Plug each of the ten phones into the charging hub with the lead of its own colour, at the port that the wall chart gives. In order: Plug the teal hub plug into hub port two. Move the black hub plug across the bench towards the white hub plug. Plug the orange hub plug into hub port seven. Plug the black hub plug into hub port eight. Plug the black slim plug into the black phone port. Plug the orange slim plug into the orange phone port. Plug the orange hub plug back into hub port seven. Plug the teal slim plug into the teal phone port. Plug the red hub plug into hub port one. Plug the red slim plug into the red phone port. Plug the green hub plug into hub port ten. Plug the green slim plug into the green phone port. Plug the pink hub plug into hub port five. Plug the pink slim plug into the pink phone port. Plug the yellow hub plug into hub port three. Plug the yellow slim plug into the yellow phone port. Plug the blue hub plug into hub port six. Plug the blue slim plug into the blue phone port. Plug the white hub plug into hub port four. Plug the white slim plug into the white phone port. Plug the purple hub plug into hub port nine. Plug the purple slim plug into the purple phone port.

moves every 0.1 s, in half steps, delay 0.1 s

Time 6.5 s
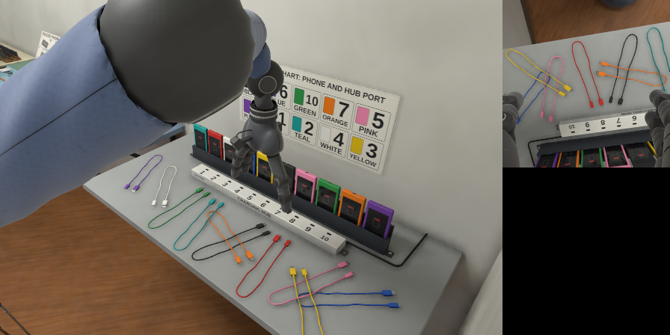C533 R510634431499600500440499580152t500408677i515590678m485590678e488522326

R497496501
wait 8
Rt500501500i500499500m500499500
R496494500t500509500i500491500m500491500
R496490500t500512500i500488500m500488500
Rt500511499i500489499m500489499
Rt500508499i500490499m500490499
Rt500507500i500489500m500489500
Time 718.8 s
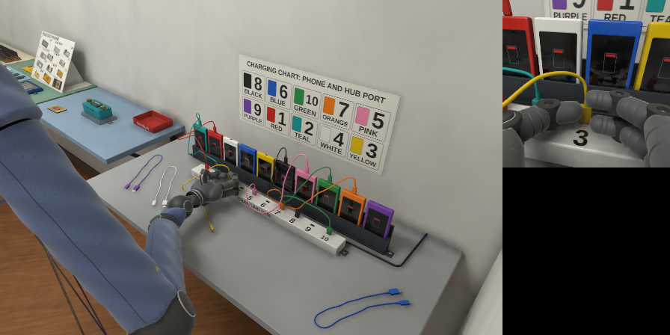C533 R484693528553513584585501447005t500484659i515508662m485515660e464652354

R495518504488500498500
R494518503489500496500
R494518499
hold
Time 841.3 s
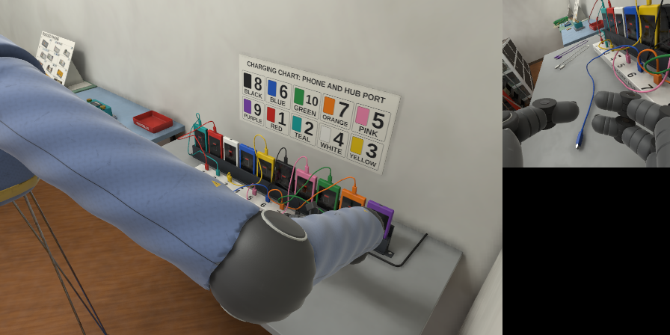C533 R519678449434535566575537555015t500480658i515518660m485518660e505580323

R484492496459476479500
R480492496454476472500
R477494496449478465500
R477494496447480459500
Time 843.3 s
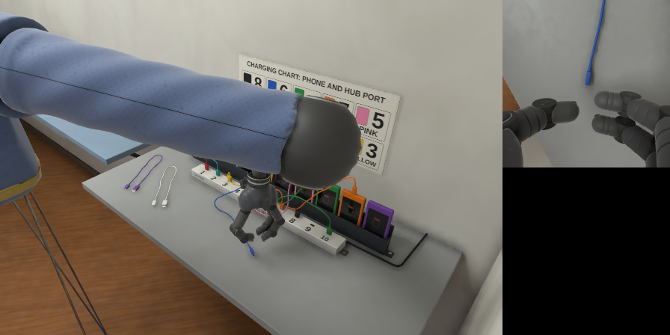C533 R508689444497599489587508548015t500480658i515518660m485518660e522560356

hold
hold
hold
R494506506500504500500
R490518513498508499500
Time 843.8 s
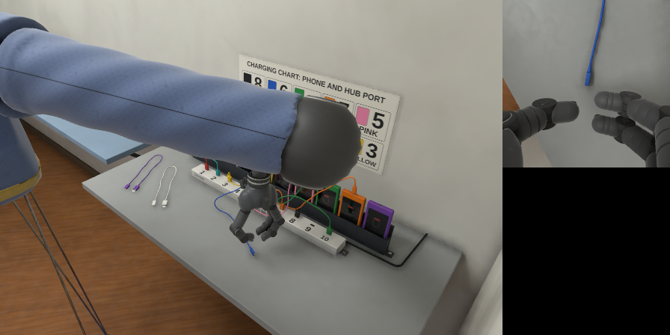C533 R508689444497599489587508548015t500480658i515518660m485518660e522560356

R487536520498510499500
R484548521501512498500
R486550517501510498500
R491544509501508498500
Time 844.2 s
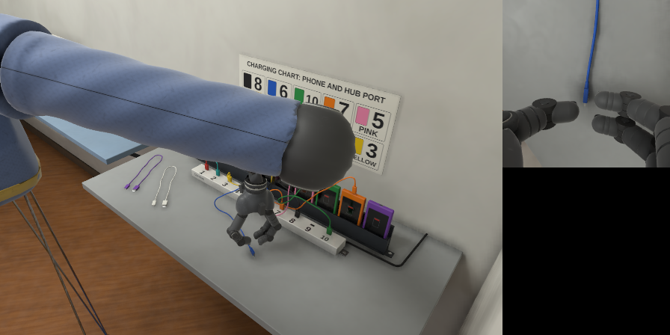C533 R505697448497599489591508541015t500480658i515518660m485518660e523565361

R495530504e499514511
R495518502
hold
R497500501500500500500
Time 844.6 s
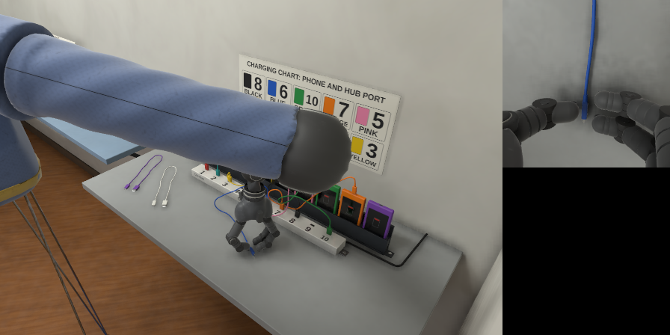C533 R505704449497599489592507539015t500480658i515518660m485518660e522568364

hold
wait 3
R497496498
hold
R497496498
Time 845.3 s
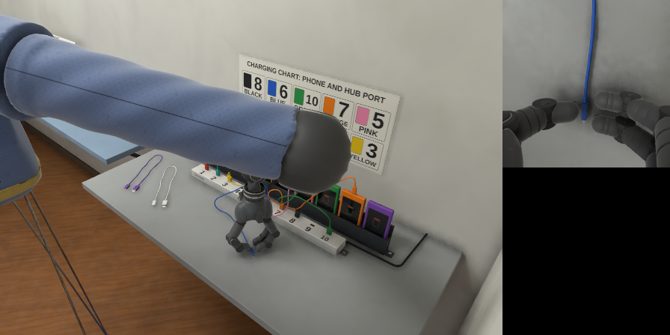C533 R505704449497599489592507539015t500480658i515518660m485518660e522569364

R498496499
hold
hold
R497500501
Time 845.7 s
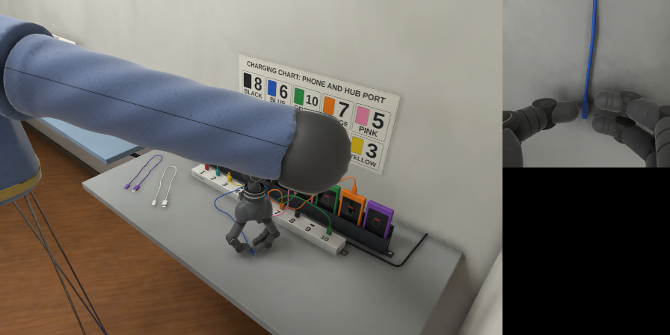C533 R505704449497599489592507539015t500480658i515518660m485518660e522569364

R497504501
R497508498
R497508498
R497508498
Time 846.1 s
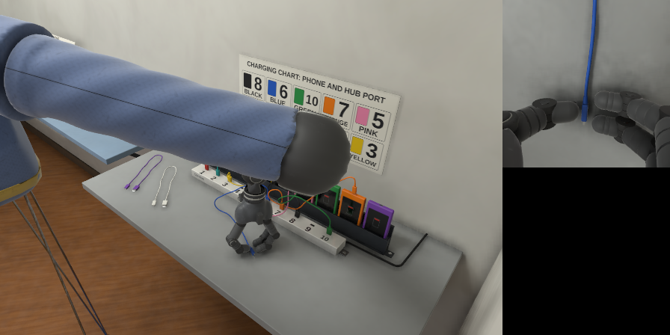C533 R505705449497599489592507539015t500480658i515518660m485518660e522569364

R498508499
R497496501
hold
hold
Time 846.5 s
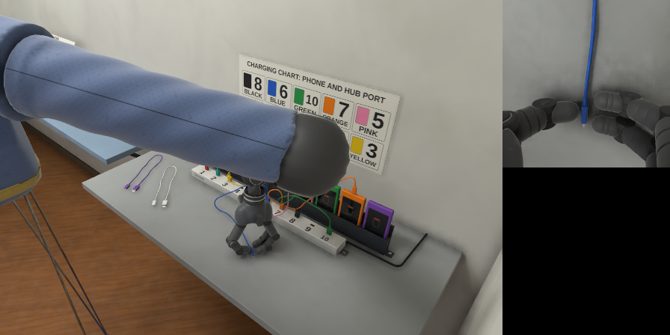C533 R505706449497599489592507539015t500480658i515518660m485518660e522570364

R498498499
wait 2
Rt500502500i500498500m500498500
Rt500505500i500495500m500495500
Rm500495500
Rt500504500i500495500m500495500
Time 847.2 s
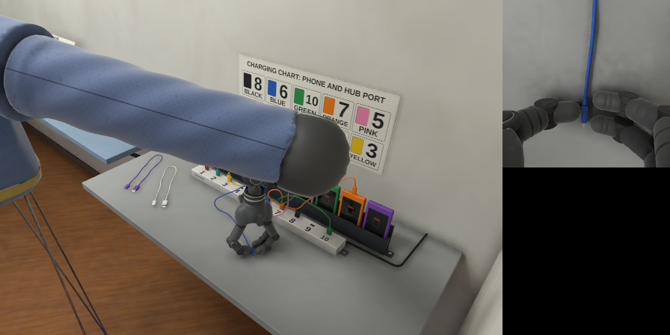C533 R505706448497599489592507539009t500483658i515515660m485515660e522570364

Rt500503500i500495500m500495500
Rt500503500i500495500m500495500
Rt500499500i500499500m500499500
Rt500502499i500498499m500497499
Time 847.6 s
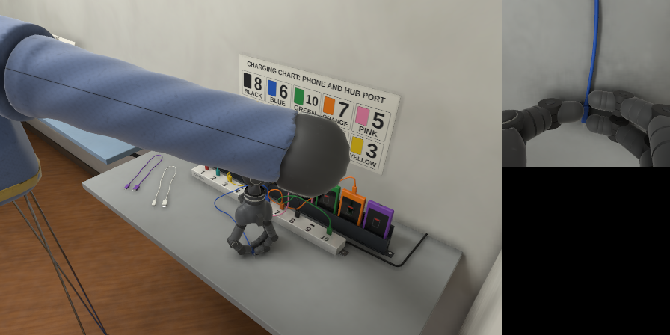C533 R505706448497599489592507539003t500486659i515511660m485511661e522570364

Rt500505497i500496498m500496497
Rt500507497i500495498m500494497
Rt500506497m500495497
hold
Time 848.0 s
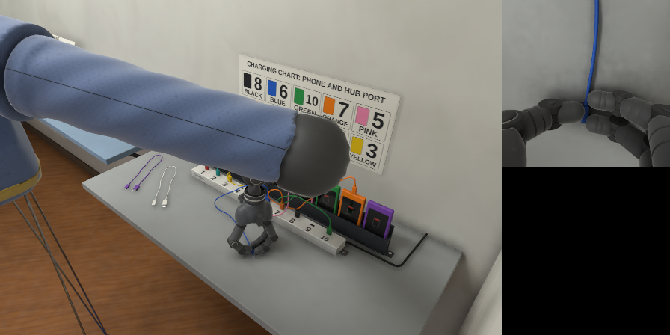C533 R505706448497599489592507539001t500487658i515511660m485510660e522570364

hold
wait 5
R502496492
R508496482
R517496470
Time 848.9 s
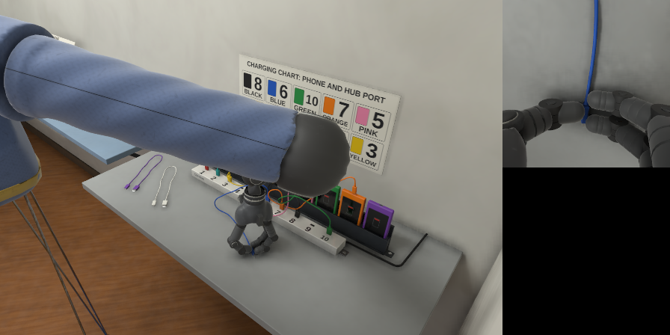C533 R505706448497599489592507539001t500487658i515510660m485510660e522570364

R522496464
R527494460
R526494462
R526496462
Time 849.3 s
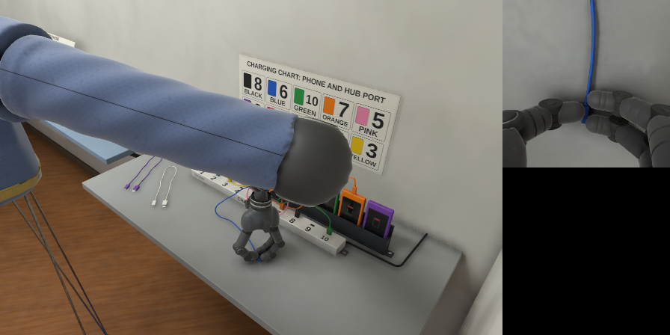C533 R510706441497599489592507539001t500487658i515510660m485510660e521568356

R524498461e494486462
R525498459
R527496460
R526496462
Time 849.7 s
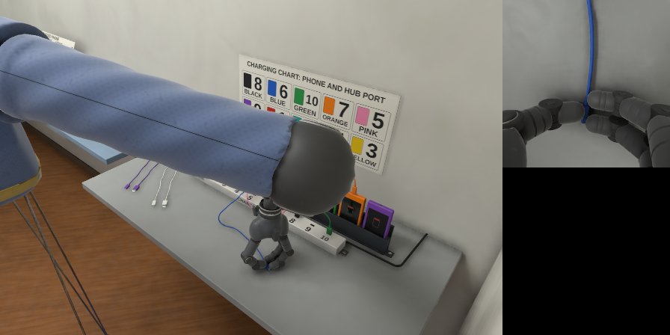C533 R516706433497599489592507539001t500487658i515510660m485510660e520566349

R524496461500500500500
R524498461
R524498461
R522498464
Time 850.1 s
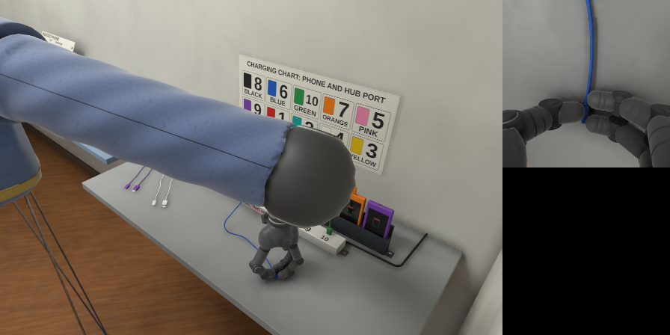C533 R522706424497599489592507539001t500487658i515510660m485510660e518564342

R521498466
R516498475e496492486
R508498486
hold
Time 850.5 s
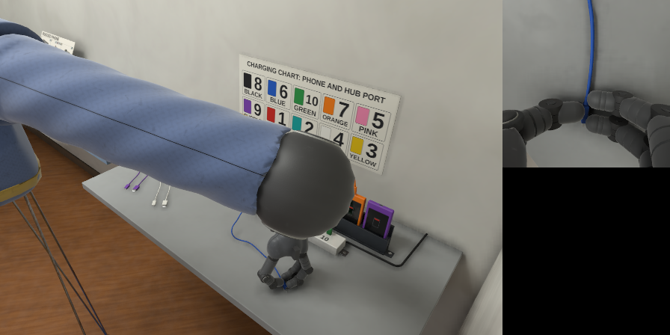C533 R526706418496599489592508539001t500487658i515510660m485510660e516562337

R498496499
R498496499
hold
hold
Rt500502498i500498498m500498498
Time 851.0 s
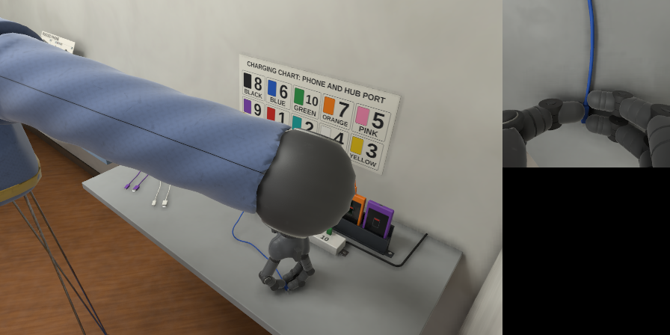C533 R527706417497599489592507539001t500487658i515510660m485510660e516562336

Rt500498499i500504499m500503499
Rt500494501i500507500m500507500
Rt500494501i500508500m500507500
Ri500505501
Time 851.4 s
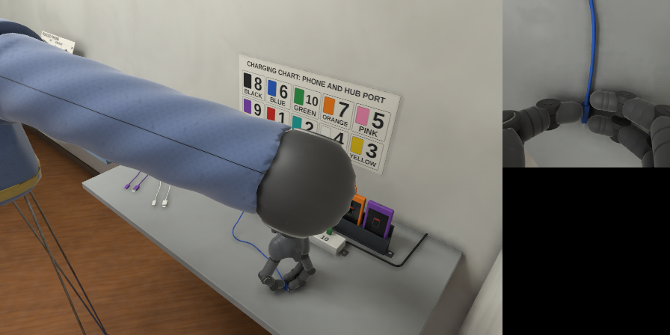C533 R527706417497599489592507539009t500483658i515515660m485515660e516562336

Ri500502500
hold
hold
hold
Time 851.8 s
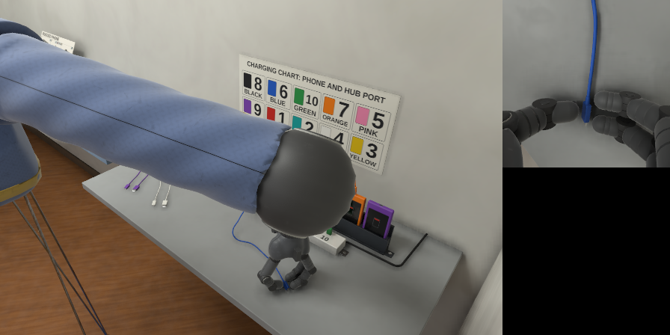C533 R527706417497599489592507539015t500480659i515518660m485518660e516562336

hold
R497490501
R496484500
R496482500
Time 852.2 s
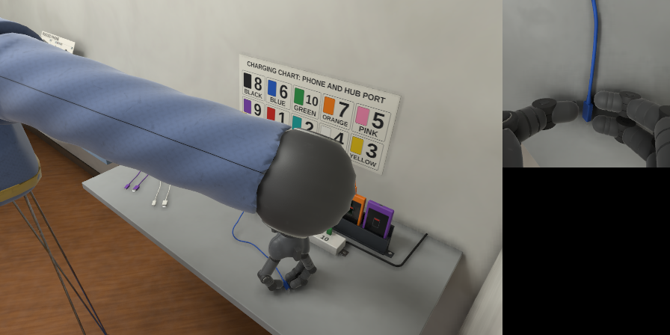C533 R527705417497599489592507539015t500480659i515518660m485518660e516562336

R495482502500498500500
hold
hold
hold
